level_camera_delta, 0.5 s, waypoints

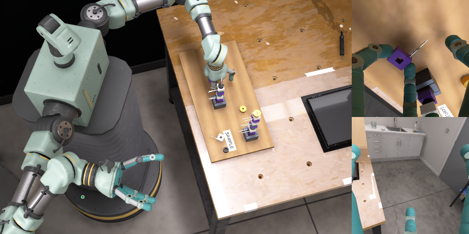R -88 1186 335, 98 7 -20, -21 34 -91, 142, tips 0 -82 147, 71 41 147, -71 41 147. L 130 1692 925, 7 100 3, 97 -8 23, 56, tips 0 62 147, 31 -19 147, -8 -6 145. Camera 1749, -2 91 41, 100 2 0

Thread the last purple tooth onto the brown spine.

R500500500500500500500 L491400494494370504484t500500499i495503499m505500499
